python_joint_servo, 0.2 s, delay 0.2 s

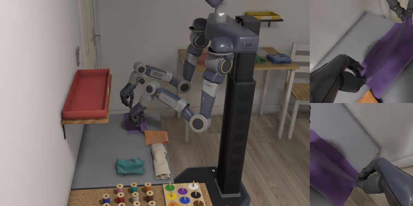R joints 3 21 -12 93 6 -86 -4, 501 -137 62, -18 -5 -98, 95 25 -18, 0, tips 15 43 124, 25 49 125, 7 50 126, -10 43 56, -22 42 51. L joints 27 22 -58 99 8 -86 25, 456 78 51, -18 3 -98, -97 16 18, 0, tips 17 -46 122, 23 -57 125, 6 -53 124, -10 -43 56, -22 -42 51. Torso joints 580. Base. Camera 515 1616 942, -8 -89 -44, -100 9 0
right.servo_j([0.047, 0.361, -0.205, 1.617, 0.112, -1.508, -0.074])
right.gripper.move(0.000)
right.move_thumb(0.015, 0.043, 0.124)
right.move_index(0.025, 0.049, 0.125)
right.move_middle(0.007, 0.050, 0.126)
right.move_ring(-0.010, 0.043, 0.056)
right.move_little(-0.022, 0.042, 0.051)
left.servo_j([0.475, 0.383, -1.019, 1.725, 0.135, -1.494, 0.441])
left.gripper.move(0.000)
left.move_thumb(0.017, -0.046, 0.122)
left.move_index(0.023, -0.057, 0.125)
left.move_middle(0.006, -0.053, 0.124)
left.move_ring(-0.010, -0.043, 0.056)
left.move_little(-0.022, -0.042, 0.051)
torso.move(0.580)
base.move(0.000, 0.000, 0.000)

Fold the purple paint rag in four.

right.servo_j([0.031, 0.427, -0.208, 1.484, 0.104, -1.505, -0.051])
right.move_thumb(0.018, 0.065, 0.115)
right.move_index(0.020, 0.037, 0.121)
right.move_middle(0.005, 0.039, 0.119)
right.move_ring(-0.010, 0.044, 0.056)
right.move_little(-0.021, 0.042, 0.051)
left.servo_j([0.417, 0.463, -0.979, 1.615, 0.223, -1.514, 0.452])
left.move_thumb(0.017, -0.058, 0.116)
left.move_index(0.021, -0.046, 0.121)
left.move_middle(0.006, -0.047, 0.120)
left.move_little(-0.021, -0.041, 0.051)
